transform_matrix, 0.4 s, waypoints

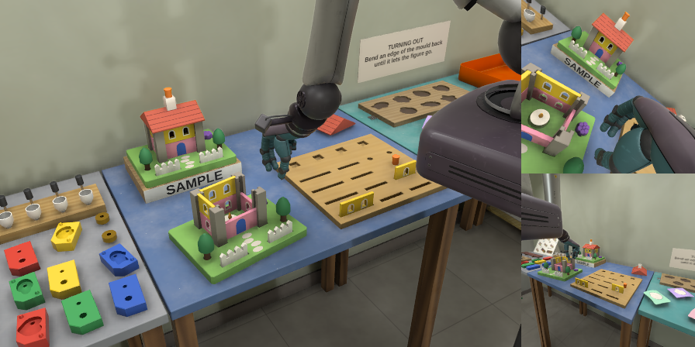R 485 125 121, 4 2 -100, 98 -22 4, 24, tips 15 27 125, 23 67 126, 6 66 125, -10 40 66, -22 39 59. Base. Camera -181 748 671, 64 -56 -52, -67 -74 -4
matrix: 0.216 0.975 0.043 0.485 0.976 -0.217 0.022 0.125 0.031 0.037 -0.999 0.121; gripper: 0.024; thumb: 0.015 0.027 0.125; index: 0.023 0.067 0.126; middle: 0.006 0.066 0.125; ring: -0.010 0.040 0.066; little: -0.022 0.039 0.059
base: 0.000 0.000 0.000

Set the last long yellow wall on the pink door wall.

matrix: 0.243 0.970 0.006 0.378 0.970 -0.243 0.004 0.000 0.005 0.005 -1.000 0.072; index: 0.023 0.066 0.126; ring: -0.010 0.041 0.066
